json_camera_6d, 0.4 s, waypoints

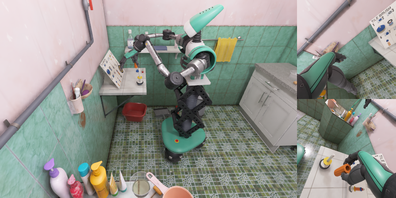R -129 -385 1548, -1 81 59, -31 56 -77, 24, tips 15 29 124, 23 68 125, 6 67 125, -11 42 56, -22 42 51. L -131 -238 1108, 0 81 59, 100 -1 2, 96, tips 15 12 123, 21 -106 124, 4 -106 125, -13 -107 122, -28 -104 102. Base. Camera 1660, 1 -81 -59
{"right": {"position": [-0.129, -0.385, 1.548], "rotation": [0.951, 0.189, -0.247, -0.311, 0.559, -0.769], "gripper": 0.024, "thumb": [0.015, 0.029, 0.124], "index": [0.023, 0.068, 0.125], "middle": [0.006, 0.067, 0.125], "ring": [-0.011, 0.042, 0.056], "little": [-0.022, 0.042, 0.051]}, "left": {"position": [-0.131, -0.238, 1.108], "rotation": [-0.024, -0.591, 0.806, 1.000, -0.012, 0.021], "gripper": 0.096, "thumb": [0.015, 0.012, 0.123], "index": [0.021, -0.106, 0.124], "middle": [0.004, -0.106, 0.125], "ring": [-0.013, -0.107, 0.122], "little": [-0.028, -0.104, 0.102]}, "base": [0.000, 0.000, 0.000]}

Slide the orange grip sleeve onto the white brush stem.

{"right": {"position": [-0.095, -0.378, 1.471], "rotation": [1.000, -0.001, -0.005, -0.004, 0.584, -0.812], "gripper": 0.010, "thumb": [0.015, 0.037, 0.122], "index": [0.022, 0.063, 0.124], "middle": [0.007, 0.063, 0.124], "ring": [-0.011, 0.043, 0.056], "little": [-0.022, 0.042, 0.051]}, "left": {"position": [-0.131, -0.237, 1.108], "rotation": [-0.024, -0.592, 0.806, 1.000, -0.012, 0.022], "gripper": 0.096, "thumb": [0.015, 0.012, 0.123], "index": [0.021, -0.106, 0.124], "middle": [0.004, -0.106, 0.125], "ring": [-0.013, -0.107, 0.122], "little": [-0.028, -0.104, 0.102]}, "base": [0.000, 0.000, 0.000]}
